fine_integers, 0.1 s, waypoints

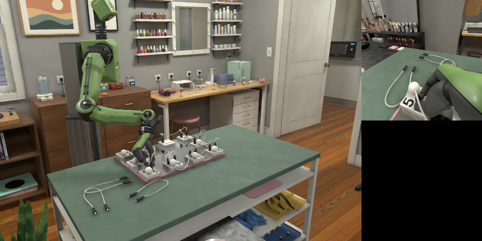R 387 -603 889, 43 -38 -82, -67 -74 -1, 0, tips 17 38 124, 17 58 126, 7 45 63, -10 43 56. Base. Camera 563 -1697 1415, -4 96 -29, 100 3 -2
38660,-60305,88938,26215,-10232,8367,0,1680,3755,12448,1655,5814,12569,678,4481,6325,-1012,4288,5593,0,0,0

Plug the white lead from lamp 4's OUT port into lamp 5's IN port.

38692,-60316,88606,26268,-10265,8291,60,1709,5283,11951,1876,4236,12001,673,4479,6359,-1012,4309,5659,5,0,-1
